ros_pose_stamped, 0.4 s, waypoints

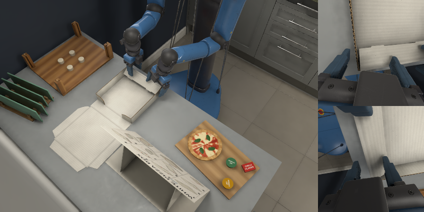R 453 -76 59, 4 -1 -100, 100 1 4, 53. L 467 75 56, 16 -25 -95, -20 -96 21, 94. Base. Camera 1082 635 1109, -42 -37 -83, -64 76 -1
right_pose: {position: {x: 0.4535, y: -0.0762, z: 0.0590}, orientation: {x: 0.703, y: 0.711, z: 0.010, w: 0.015}}
right_gripper: {position: 0.0535}
left_pose: {position: {x: 0.4674, y: 0.0749, z: 0.0555}, orientation: {x: 0.985, y: -0.090, z: 0.094, w: 0.117}}
left_gripper: {position: 0.0940}
base: {forward: 0.0000, left: 0.0000, turn_left: 0.000}

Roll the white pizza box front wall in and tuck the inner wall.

right_pose: {position: {x: 0.4566, y: -0.0778, z: 0.0471}, orientation: {x: 0.700, y: 0.714, z: 0.010, w: 0.010}}
left_pose: {position: {x: 0.4690, y: 0.0755, z: 0.0431}, orientation: {x: 0.987, y: -0.086, z: 0.095, w: 0.096}}
base: {forward: 0.0001, left: -0.0001, turn_left: 0.000}
